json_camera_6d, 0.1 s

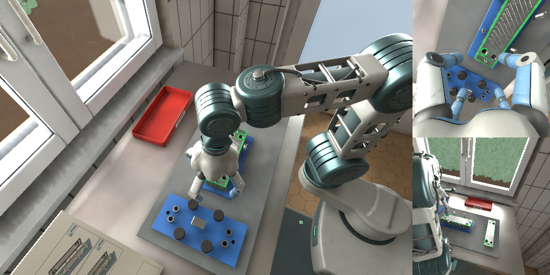R 21 108 586, 1 59 81, 78 50 -37, 103, tips 0 -62 157, 61 0 157, 0 61 158, -61 0 157. Base. Camera 1570, -2 -58 -81
{"arm": {"position": [0.021, 0.108, 0.586], "rotation": [0.622, -0.638, 0.454, 0.783, 0.498, -0.372], "gripper": 0.103, "thumb": [0.000, -0.062, 0.157], "index": [0.061, 0.000, 0.157], "middle": [0.000, 0.061, 0.158], "ring": [-0.061, 0.000, 0.157]}, "base": [0.000, 0.000, 0.000]}

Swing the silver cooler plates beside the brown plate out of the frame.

{"arm": {"position": [0.046, 0.060, 0.617], "rotation": [0.736, -0.558, 0.383, 0.676, 0.592, -0.439], "gripper": 0.105, "thumb": [0.000, -0.062, 0.157], "index": [0.062, 0.000, 0.157], "middle": [0.000, 0.062, 0.158], "ring": [-0.062, 0.000, 0.157]}, "base": [0.000, 0.000, 0.000]}
